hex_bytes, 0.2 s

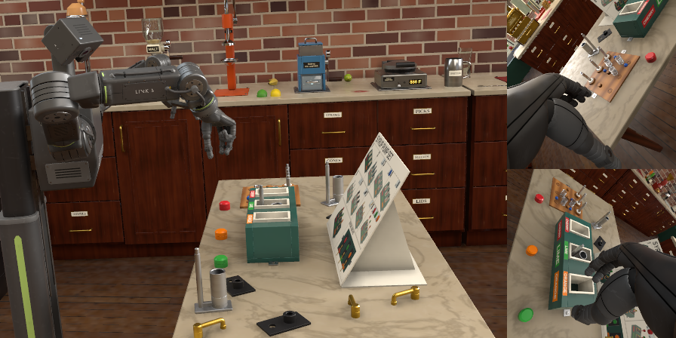R -104 362 1582, 1 100 -7, 56 5 83, 41, tips 12 12 104, 20 66 105, 5 66 105, -9 34 55, -18 33 50. L -253 394 2284, 0 100 0, -92 0 39, 81, tips 13 10 103, 18 -89 104, 3 -90 105, -11 -90 102, -24 -88 86. Base. Camera 1448, -1 25 97, 100 5 0

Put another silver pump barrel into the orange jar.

83164084E7B48347C87D18008008008008008008008008008008008008008008008058027FD800800800000800800800800800800800800800800800800800800800800800800
